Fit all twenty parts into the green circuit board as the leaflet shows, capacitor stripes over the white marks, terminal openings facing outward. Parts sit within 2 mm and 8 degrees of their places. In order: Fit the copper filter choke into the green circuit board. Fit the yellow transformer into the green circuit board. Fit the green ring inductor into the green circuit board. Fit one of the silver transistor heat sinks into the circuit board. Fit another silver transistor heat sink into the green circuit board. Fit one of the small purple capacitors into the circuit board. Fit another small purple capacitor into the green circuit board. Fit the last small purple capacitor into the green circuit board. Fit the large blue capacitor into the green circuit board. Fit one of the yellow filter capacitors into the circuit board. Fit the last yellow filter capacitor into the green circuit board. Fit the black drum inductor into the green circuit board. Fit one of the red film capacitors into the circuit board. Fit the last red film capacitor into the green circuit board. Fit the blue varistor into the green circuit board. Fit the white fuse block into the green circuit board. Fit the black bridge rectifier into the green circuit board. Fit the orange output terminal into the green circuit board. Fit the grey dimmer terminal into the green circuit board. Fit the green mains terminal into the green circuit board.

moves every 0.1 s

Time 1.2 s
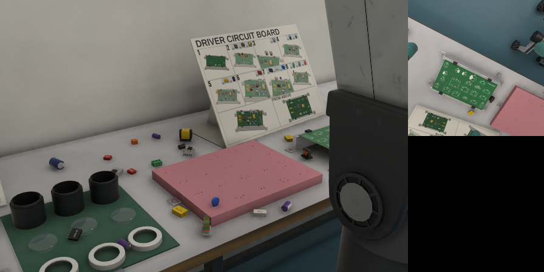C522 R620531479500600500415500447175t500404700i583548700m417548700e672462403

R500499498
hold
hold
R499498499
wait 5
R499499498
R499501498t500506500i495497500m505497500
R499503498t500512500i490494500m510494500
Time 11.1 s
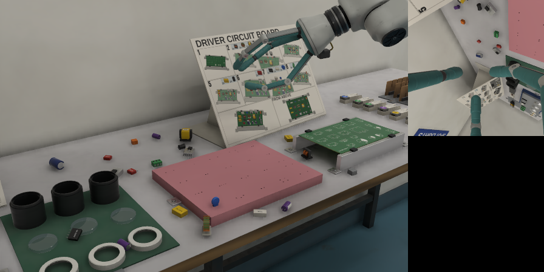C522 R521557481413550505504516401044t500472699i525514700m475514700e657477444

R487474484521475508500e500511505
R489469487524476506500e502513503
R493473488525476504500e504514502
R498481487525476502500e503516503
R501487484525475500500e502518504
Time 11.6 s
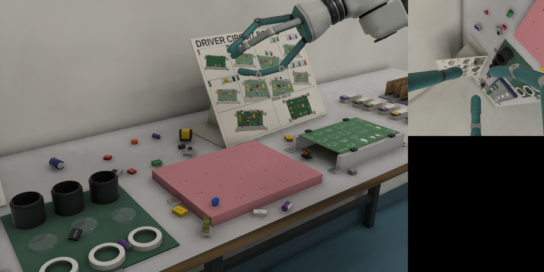C522 R517547475411544489532545417044t500472699i525514700m475514700e658482445

R501491481525473498500e500521507
R501494481525473497500e496523510
R505500484525473494500e493523512
R510507485525472491500e492522513
R518516486524471488500e491520513
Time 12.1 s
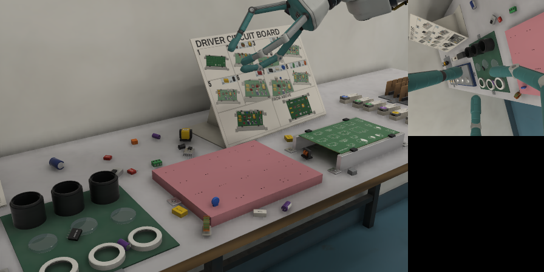C522 R519546467420554474560567457044t500472699i525514700m475514700e656491449

R525523487523470484500e489518514
R531527493522472481500e487515514
R535526502521475479500e486515514
R537524512520479479500e488513512
R537519520519482479500e487511512
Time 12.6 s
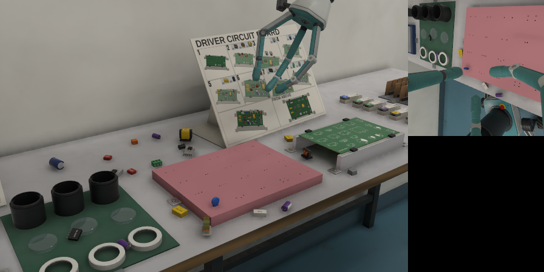C522 R534559465453583470584552513044t500472699i525514700m475514700e652498454

R536515525518486479500e488510511
R533510528517490480500e488507510
R531505529515493481500e489505509
R528501528514495483500e490505508
R525499526512497485500e491505507
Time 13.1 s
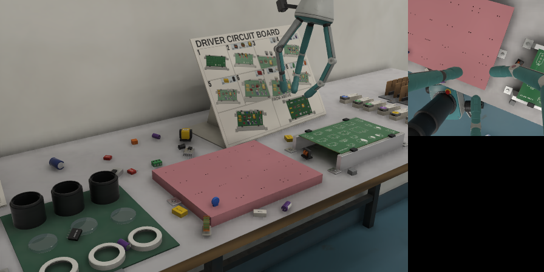C522 R551565478483598487591521536044t500472699i525514700m475514700e647501458

R521496522510498487500e492504506
R518496518508499489500
R514495514507499491500
R510496510505500494500
R506497505503500496500
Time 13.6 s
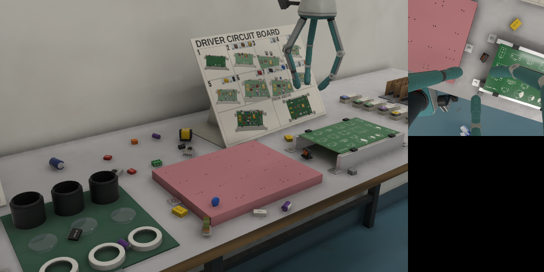C522 R559564488498600498592502539044t500472699i525514700m475514700e644502461

R503498502
hold
hold
hold
R500496498501500499500
Rt500502500i497498500m503498500
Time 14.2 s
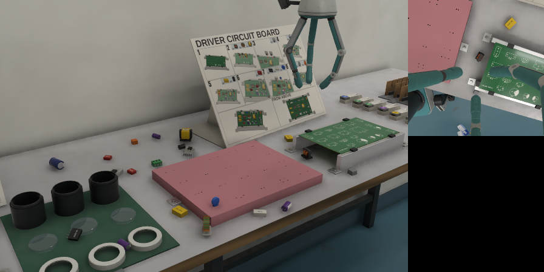C522 R560564489500600500592500539044t500472699i525514700m475514700e644502461

R500507498502500497500t500504499i494496498m507496498
R500522499502500496500t500516496i479488493m521488493
R499538499503500493500t500502500i497499499m503498499
R498547499503500492500t500497501i505503502m494503502
R498552498504500492500
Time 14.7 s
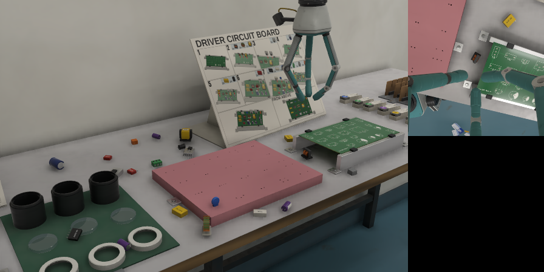C522 R560574489508600503592492539027t500478699i516509698m484509698e640502463

R499553498504500492500t500497501
R499553498504500492500
R498551499504500492500m500501500
R498543499504500493500
R499532498503500495500
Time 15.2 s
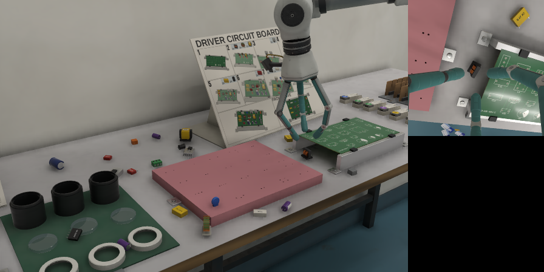C522 R560595489519598508590480538037t500474700i521512699m478512699e631506468

R500517498
R500507498501500499500
hold
hold
hold
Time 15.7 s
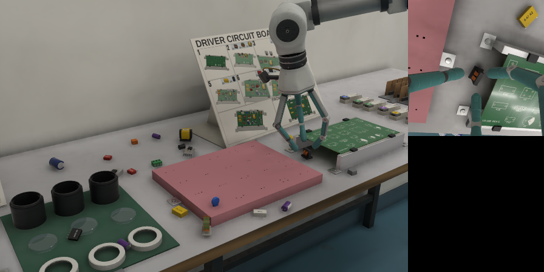C522 R560602489522597510589475538037t500474700i521512699m478513699e629507470

R500504499
R500509499
R500512498
R500511498t500503500i498499500m502499500
R500507498t500505500i496498500m504497500
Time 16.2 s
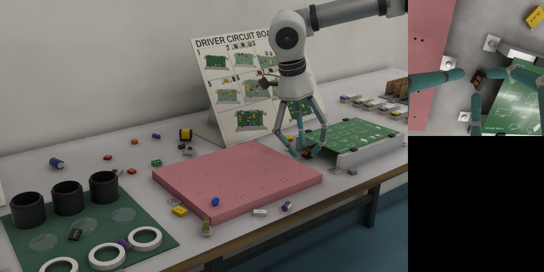C522 R560606489523597510589475537035t500476700i521512699m479512699e628508470

Rt500505500i496498500
Rt500505500i496498500m504498500
Rt500505500i496498500m504498500
Rt500502499i497498499m503498499
Rt500504498i492496497m508496497
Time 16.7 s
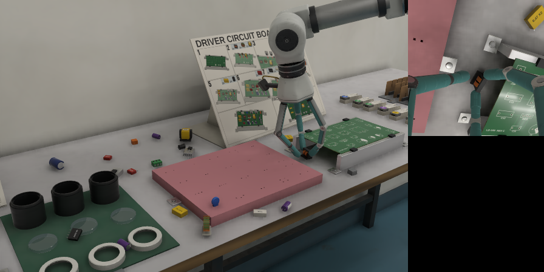C522 R560607489522597510589475538024t500483699i517509699m483509699e627508470

Rt500504498i492496497m508496497
Rt500505499i491496498m509496498
Ri491497498m509497498
hold
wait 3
R500492499
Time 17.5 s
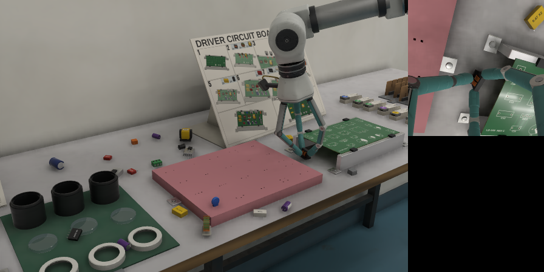C522 R560607489522597510589476538018t500488697i516506699m484506699e627508470

R500483499
R501471499500501500500
R503464500500504501500
R507468504500513502500
R511477509500523503500
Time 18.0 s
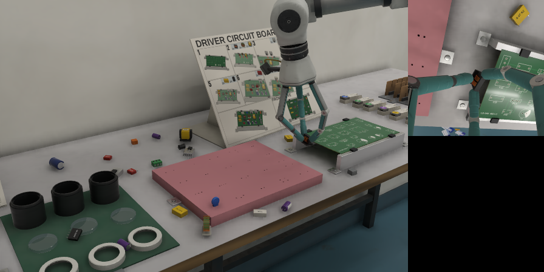C522 R560598490522597509591476535018t500488697i516506699m484506699e630506469

R518485515500535503500
R522490519500543503500
R526492521500549503500
R527492521499550502500
R527492521499551500500
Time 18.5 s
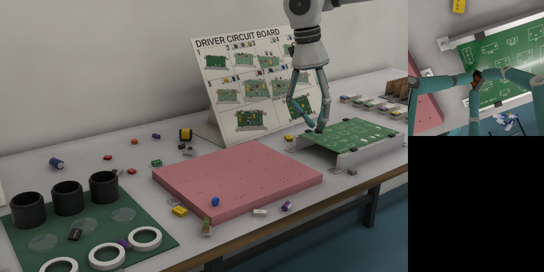C522 R569592497519598495594481472018t500488697i516506699m484506699e636503465

R527493521498550499500
R524496518498545497500e506503498
R521500515499537497500e504504499
R514508509499525497500e499506502
R508514505500514498500
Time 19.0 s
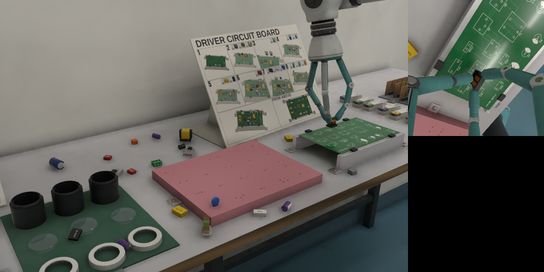C522 R579592504514597482560477423018t500488697i516506699m484506699e639503464

R503512501500506499500
hold
hold
R501499498
hold
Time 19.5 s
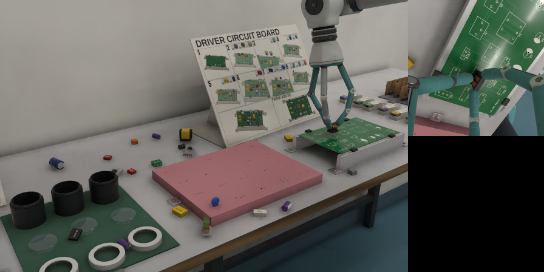C522 R580595505514597481555476420018t500488697i516506699m484506699e638504464

hold
hold
R500492498
R499486498500501500500
R496484496500503500500
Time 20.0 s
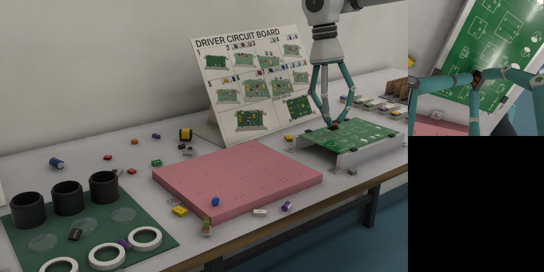C522 R579593505514597481555476420018t500488697i516506699m484506699e639504464

R491487493501507501500
R480494485501515501500
R468500478501525501500
R456505471501533501500
R449507466501539501500
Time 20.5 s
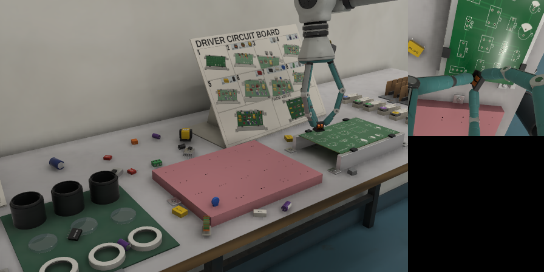C522 R569592498508598480532478408018t500488697i516506699m484506699e637504465

R446507464500542501500
R445507462498543502500
R446507463497542502500
R449507464496539502500
R460505471496532501500
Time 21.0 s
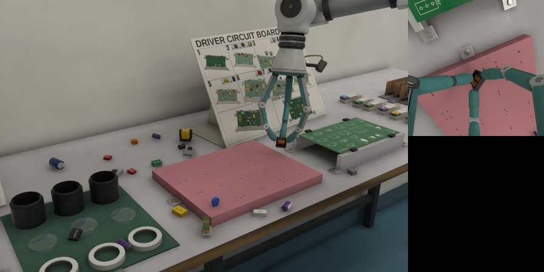C522 R543596482491597477469476408018t500488697i516506699m484506699e632506468

R472504479496523501500
R485505488
R494508494
R498510497500502500500
R500509499
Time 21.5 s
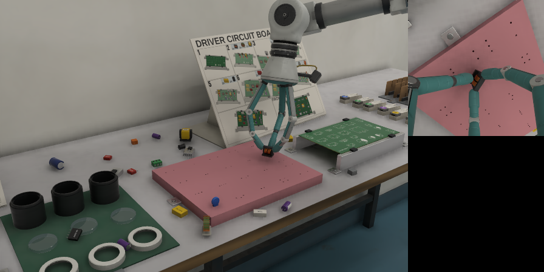C522 R537599478487596476455473415018t500488697i516506699m484506699e629507469

hold
R501502499
Rt500497501i495500499m505500499
Rt500491502i501504500m499504500
Rt500487502i505506501m495506501
